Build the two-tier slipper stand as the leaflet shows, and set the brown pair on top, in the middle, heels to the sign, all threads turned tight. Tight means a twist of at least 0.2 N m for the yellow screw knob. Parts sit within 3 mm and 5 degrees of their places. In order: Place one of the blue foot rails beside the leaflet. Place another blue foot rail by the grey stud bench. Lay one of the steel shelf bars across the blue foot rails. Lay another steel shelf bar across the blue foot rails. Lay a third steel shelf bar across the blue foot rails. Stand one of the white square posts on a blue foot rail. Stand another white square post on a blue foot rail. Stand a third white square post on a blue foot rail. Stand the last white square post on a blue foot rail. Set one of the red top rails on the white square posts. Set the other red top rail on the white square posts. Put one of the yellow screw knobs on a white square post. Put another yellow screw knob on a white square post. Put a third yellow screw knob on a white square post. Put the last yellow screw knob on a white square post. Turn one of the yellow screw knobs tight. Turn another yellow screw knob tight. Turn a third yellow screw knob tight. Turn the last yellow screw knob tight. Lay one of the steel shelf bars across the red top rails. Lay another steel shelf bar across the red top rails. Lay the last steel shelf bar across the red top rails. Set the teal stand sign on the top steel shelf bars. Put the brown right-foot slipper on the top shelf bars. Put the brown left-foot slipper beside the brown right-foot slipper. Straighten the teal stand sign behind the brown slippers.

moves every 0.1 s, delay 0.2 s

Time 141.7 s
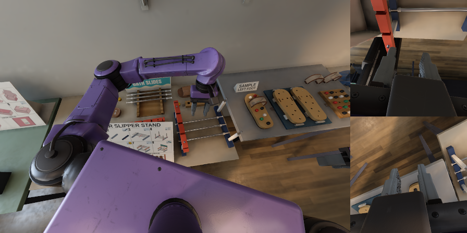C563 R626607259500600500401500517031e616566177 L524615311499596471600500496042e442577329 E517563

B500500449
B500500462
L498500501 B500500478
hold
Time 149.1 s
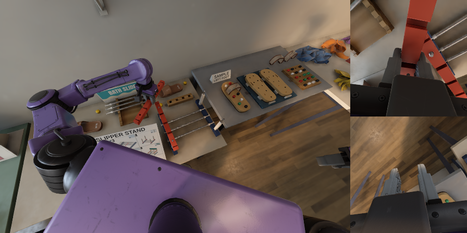C563 R626607259500600500401500517031e616566177 L472634345500600500595500469026e396589311 E517563

L568489502500480500500e558497531
L568491498500479499500e558494526
L568493494500479499500e559493521
L568495490501479499500e559494516
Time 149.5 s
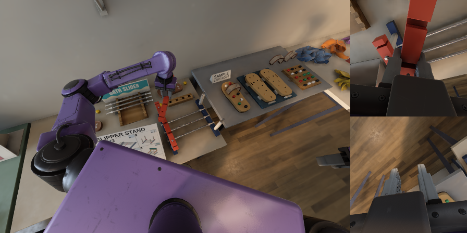C563 R626607259500600500401500517031e616566177 L493630346499600500599501489026e416589323 E517563

L567498486501480499500e559492512
L566501482501480499500e560493507
L565505479500479499500e559495502
L559510479500481499500e553500497
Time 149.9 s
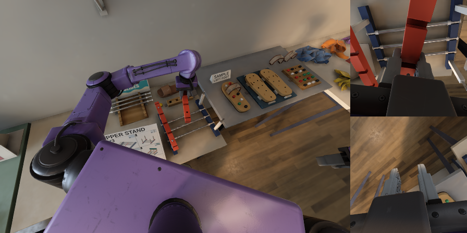C563 R626607259500600500401500517031e616566177 L516628343499600500599501513026e437586328 E517563

L548515481500483499500e543505494
L532515486500488499500
L516511492500493499500
hold
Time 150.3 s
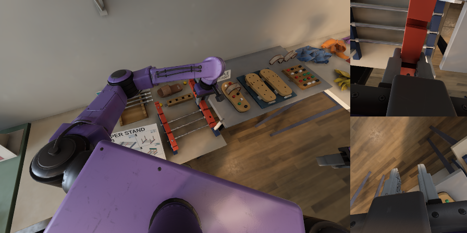C563 R626607260500600500401500517031e616566177 L535632336499600500594501535026e453586327 E517563

hold
hold
L500500500
L503500501
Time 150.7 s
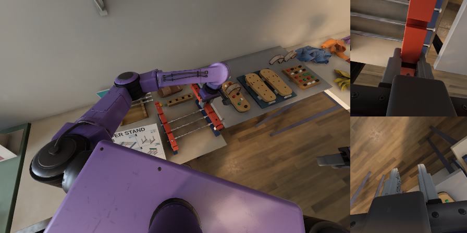C563 R626607260500600500401500517031e616566177 L538634335500600500592500538026e455587326 E517563

L513501506
L525502513500499500500
L535505519
L539508520e544500484
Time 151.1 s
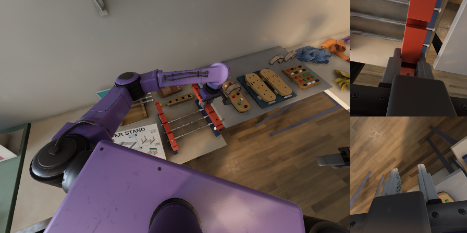C563 R626607260500600500401500517031e616566177 L540634336500600500592500538026e459586325 E517563

L531512516e536505484
L520515510
L509516505
L502514503
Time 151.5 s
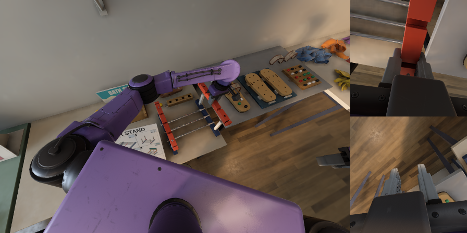C563 R626607259500600500401500517031e616566177 L552637342499600499592501539026e471587320 E517563

L500509501
hold
hold
hold
